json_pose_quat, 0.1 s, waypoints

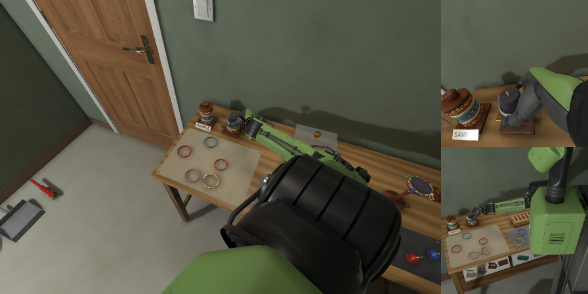R 498 -571 78, 72 11 -69, 15 -99 0, 49, tips 15 3 125, 15 91 125, 7 43 73, -10 40 65. Base. Head -46 54. Camera 101 -54 735, 41 -43 -80, -72 -69 0
{"arm": {"position": [0.498, -0.571, 0.078], "rotation": [0.030, -0.916, -0.070, -0.393], "gripper": 0.049, "thumb": [0.015, 0.003, 0.125], "index": [0.015, 0.091, 0.125], "middle": [0.007, 0.043, 0.073], "ring": [-0.010, 0.040, 0.065]}, "base": [0.000, 0.000, 0.000], "head": [-0.809, 0.934]}

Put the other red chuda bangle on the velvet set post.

{"arm": {"position": [0.482, -0.573, 0.086], "rotation": [0.028, -0.917, -0.065, -0.393], "gripper": 0.050, "thumb": [0.015, 0.002, 0.125], "middle": [0.007, 0.043, 0.074]}, "head": [-0.793, 0.936]}
